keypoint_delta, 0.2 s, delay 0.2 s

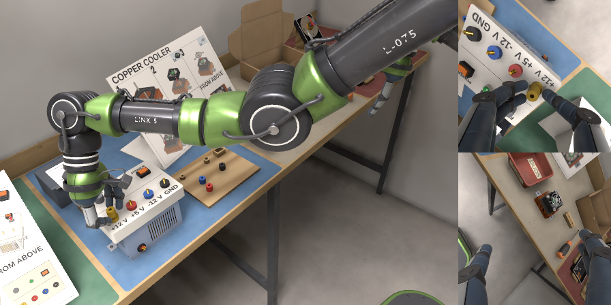R 341 531 913, -44 81 39, -21 -51 83, 126, tips 0 -75 146, 12 74 147, -12 74 147. L -287 558 518, 4 97 23, -18 23 -96, 21, tips 0 20 145, 12 -18 147, -12 -19 146. Base. Camera 703, -4 63 78, 100 7 0

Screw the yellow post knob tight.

R500500500i500500500m500500500 L527500509490500492410498474i500499500m500500500 B500500500
